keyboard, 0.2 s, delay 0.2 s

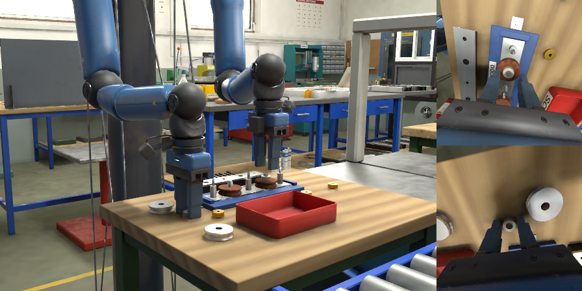R -60 298 940, 0 100 0, -61 0 79, 33. L 118 237 1122, 0 100 0, 61 0 -80, 36. Base. Camera 1191, 0 17 99, 100 0 0

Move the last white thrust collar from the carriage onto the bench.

L> f10
